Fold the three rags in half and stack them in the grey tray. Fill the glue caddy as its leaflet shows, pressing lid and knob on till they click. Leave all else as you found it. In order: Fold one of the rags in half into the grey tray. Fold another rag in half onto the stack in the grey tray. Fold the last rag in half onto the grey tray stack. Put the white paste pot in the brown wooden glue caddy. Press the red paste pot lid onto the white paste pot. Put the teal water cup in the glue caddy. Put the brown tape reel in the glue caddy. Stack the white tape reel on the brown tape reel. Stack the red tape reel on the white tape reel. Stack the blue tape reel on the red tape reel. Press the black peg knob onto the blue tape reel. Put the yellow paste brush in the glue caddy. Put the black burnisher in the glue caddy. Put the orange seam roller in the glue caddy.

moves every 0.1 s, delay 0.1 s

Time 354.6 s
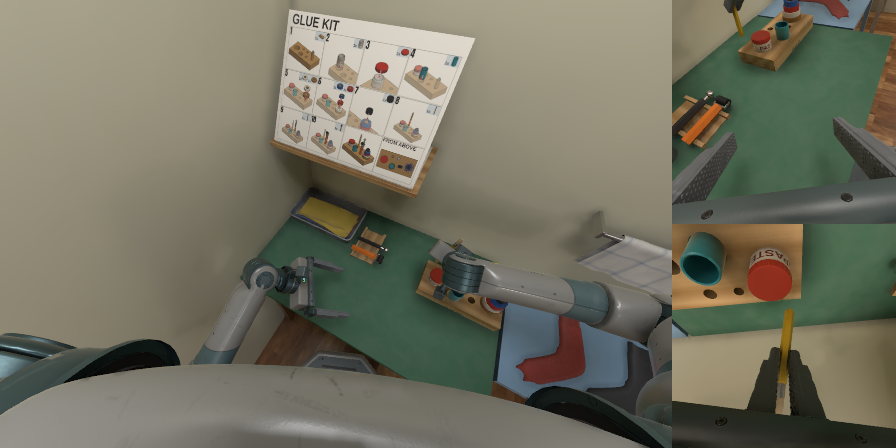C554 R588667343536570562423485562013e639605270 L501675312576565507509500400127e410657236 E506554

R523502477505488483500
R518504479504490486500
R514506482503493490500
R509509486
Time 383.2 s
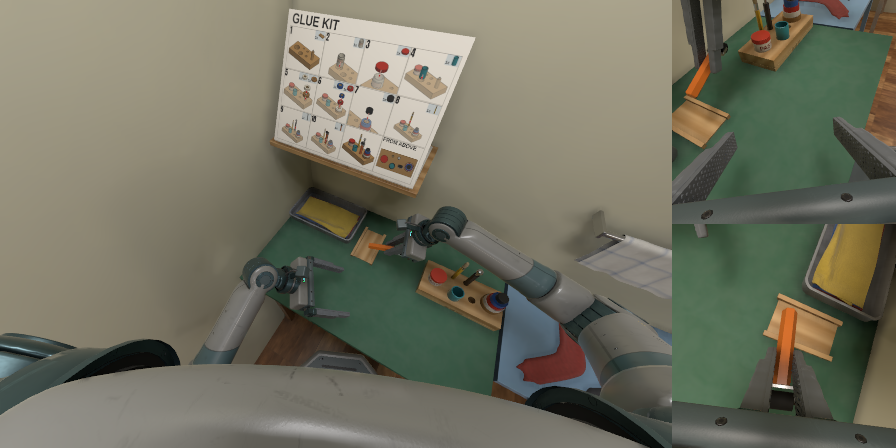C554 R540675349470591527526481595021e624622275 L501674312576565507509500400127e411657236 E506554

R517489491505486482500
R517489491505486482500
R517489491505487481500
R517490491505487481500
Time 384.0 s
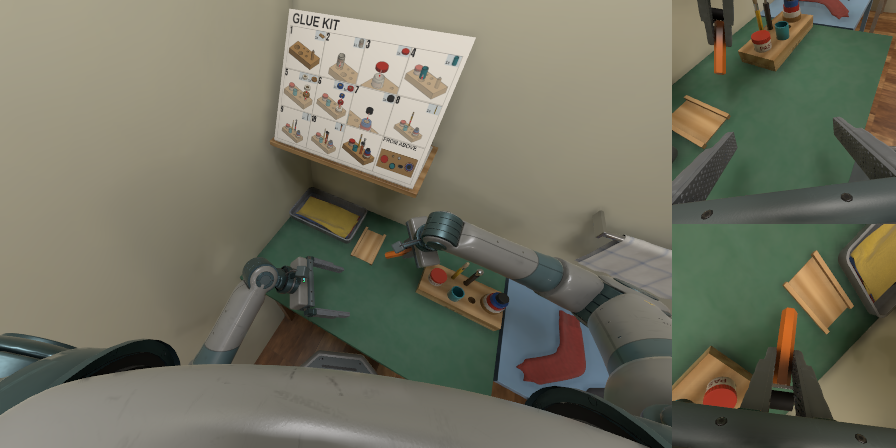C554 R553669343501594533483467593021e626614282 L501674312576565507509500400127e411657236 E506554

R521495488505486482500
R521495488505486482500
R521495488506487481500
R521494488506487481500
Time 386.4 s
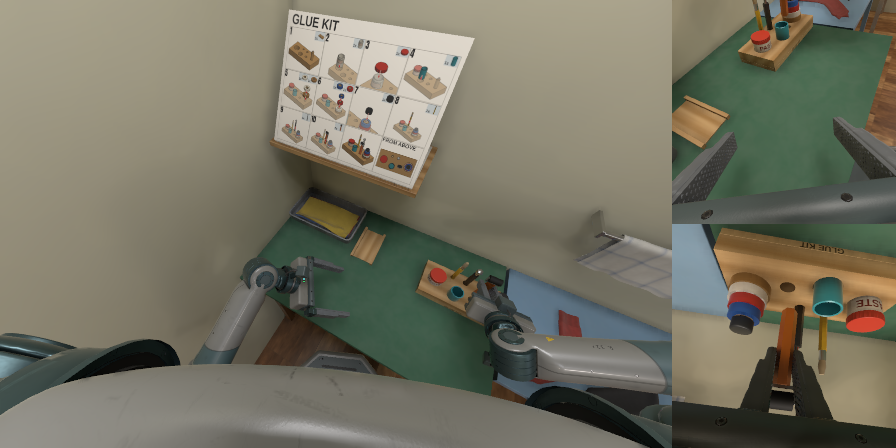C554 R606667313540557572413500549021e652590250 L501674312576565507509500400127e410657237 E506554

R502514497
R500514498
R499512499
R499508499
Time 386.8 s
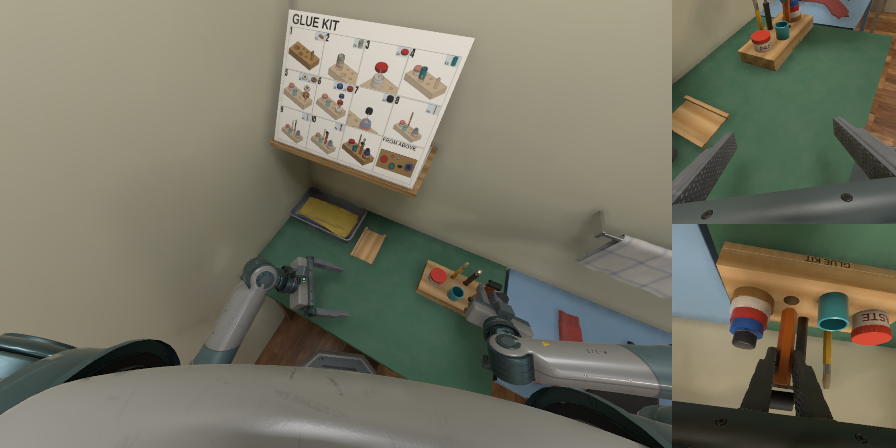C554 R607673312540557572413500549021e652592249 L501674312576565507509500400127e410657237 E506554

R499504499
R499501499
hold
hold
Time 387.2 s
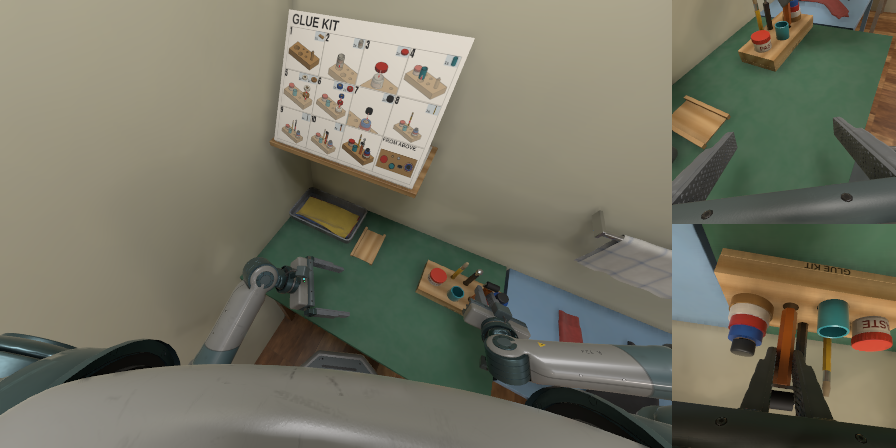C554 R607675312540557572413500549021e651593249 L501674312576565507509500400127e410657237 E506554

R499500500
R499502500
R499503500
R499504500
R499504500
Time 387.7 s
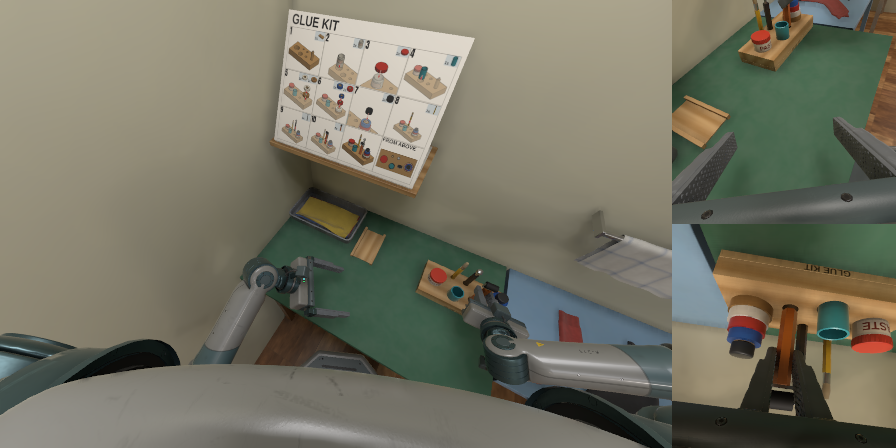C554 R607675312540557572413500549021e651594250 L501674312576565507509500400127e410657237 E506554

R499504499
R498504499
R498504499
Re499501504
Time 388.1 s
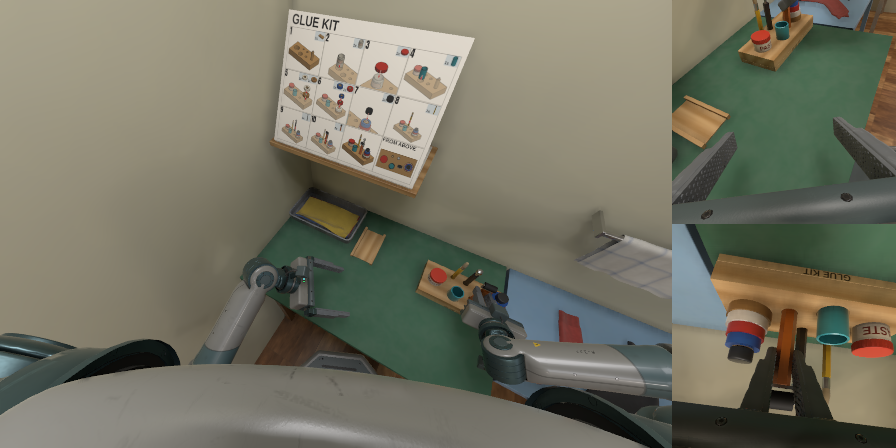C554 R607677313540557572413500549021e651595250 L501674312576565507509500400127e410657237 E506554

hold
hold
hold
R500502499
R500505499
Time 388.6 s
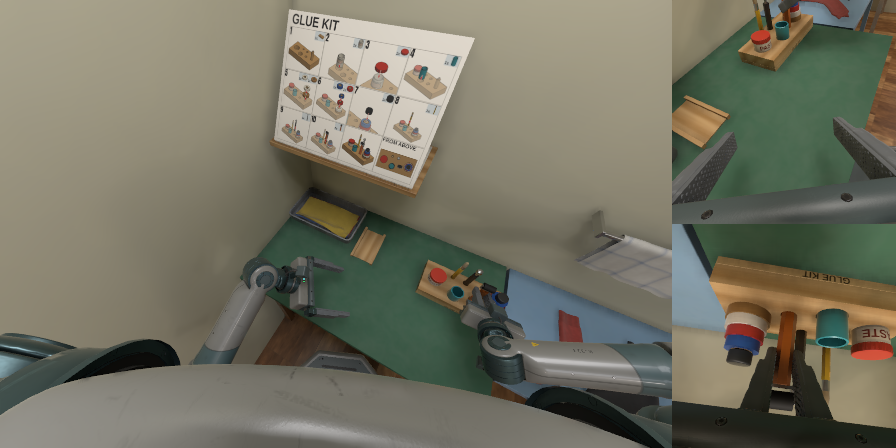C554 R607678313540557571413500549021e650595251 L501674312576565507509500400127e410657237 E506554

R500507499
R499508499
R499508499
R498508499
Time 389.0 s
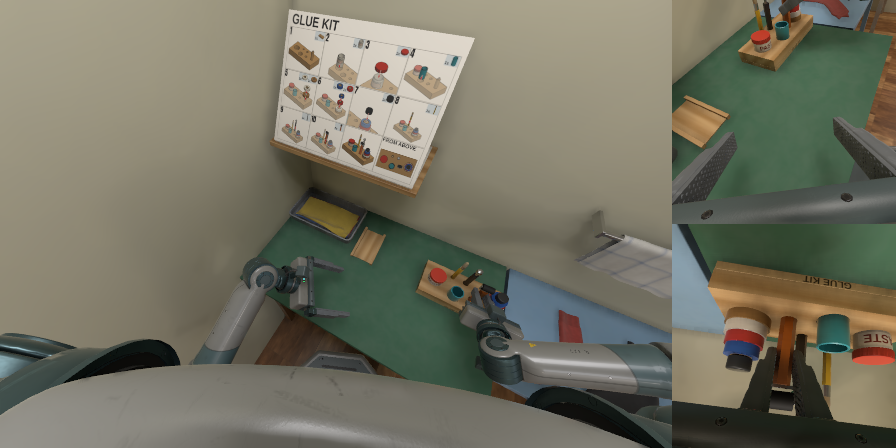C554 R607680313540557572413500549021e650596251 L501674312576565507509500400127e410657237 E506554

R499505499
hold
hold
hold
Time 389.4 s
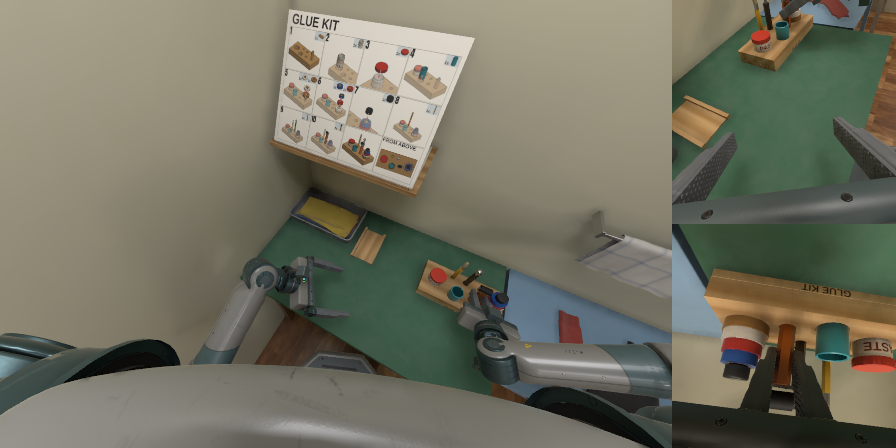C554 R607683313540557572413500549021e649597251 L501674312576565507509500400127e410657237 E506554

R499499499500500500510
R499499499500500500507
hold
hold
hold
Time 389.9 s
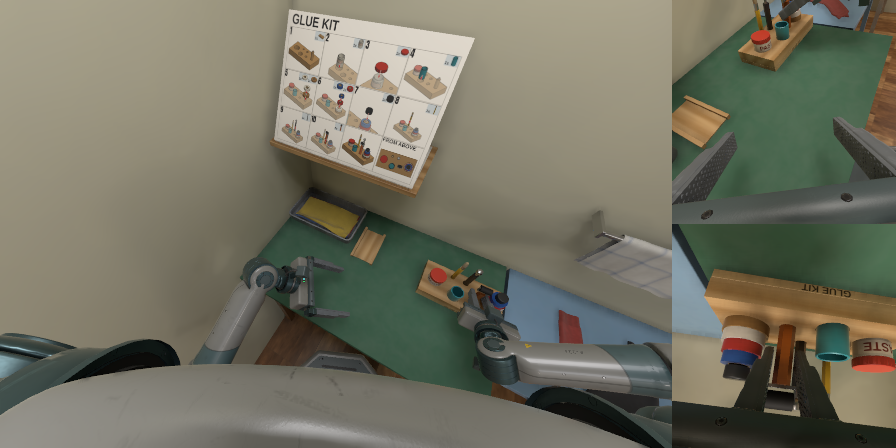C554 R607683313540557572413500549028e649597251 L501674312576565507509500400127e410657237 E506554

hold
R498496496
R495494492
R492490487
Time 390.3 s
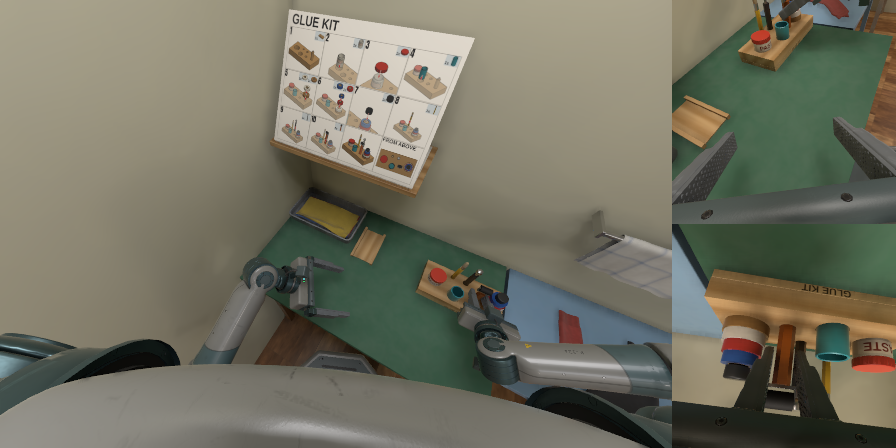C554 R607683312540557572413500549028e649597251 L501674312576565507509500400127e410657237 E506554

R490488483500500500503
R488486479
R486486476501499499518
R484488473502497499500
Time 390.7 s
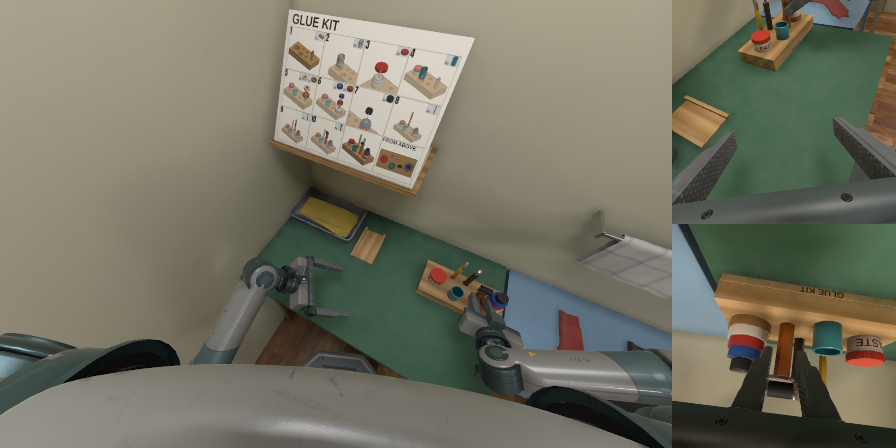C554 R605680308540558571413500549031e649598249 L501674312576565507509500400127e410657237 E506554

R483491471503496498522e497509493
R482494468503494498500e496511492
R481496467504493498523e495513491
R480498464504492498500e494515484
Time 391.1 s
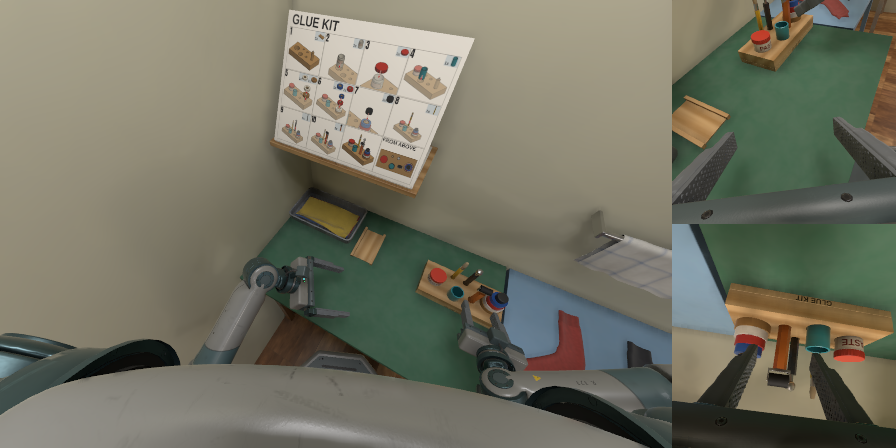C554 R599676298537555574411500545069e649601247 L501675312576565507509500400127e410657237 E506554

R480499463505492498523e494516474
R479499461505492498500e495515466
R479499462505492498512e494514466
R481499467504493499500e495511474
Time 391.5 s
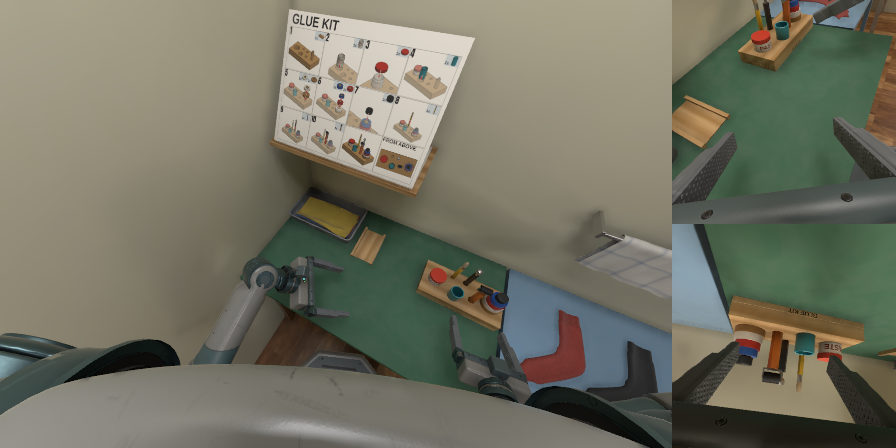C554 R593676287532551580407500537115e647606239 L501674312576565507509500400127e410657237 E506554

R485499475503494499500e496508480
R491499485e498504487
hold
hold
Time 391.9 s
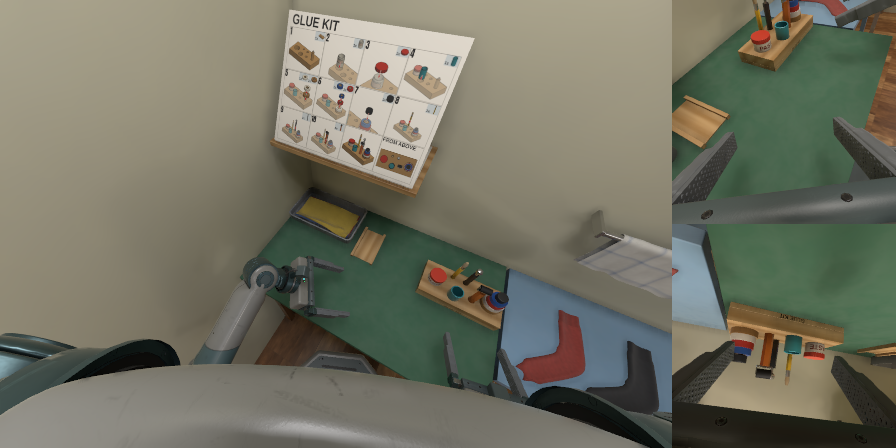C554 R587676277526547584405500530128e645609231 L501674312576565507509500400127e411657237 E506554

hold
hold
hold
hold
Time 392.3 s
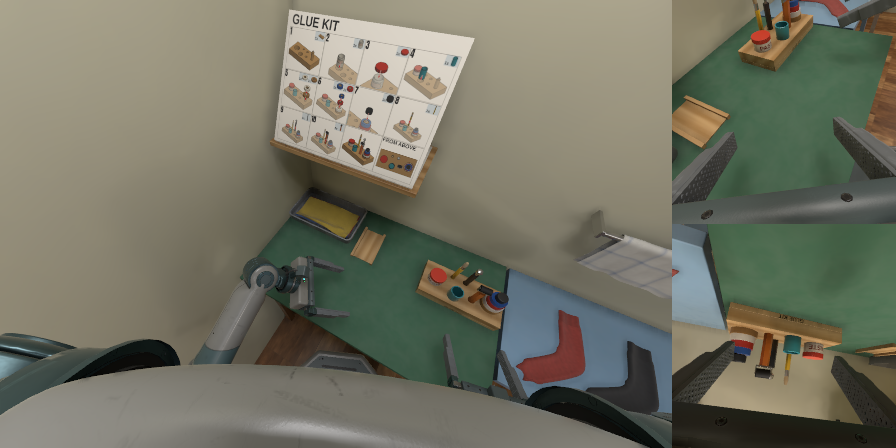C554 R587676276526547584404500529128e645609231 L501674312576565507509500400127e410657237 E506554

hold
hold
hold
hold
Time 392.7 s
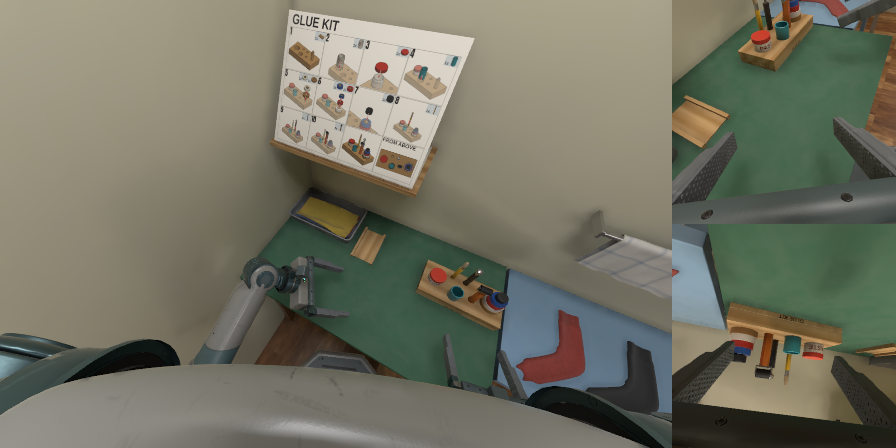C554 R587676276526547584404500529128e645609231 L501674312576565507509500400127e411657237 E506554

done
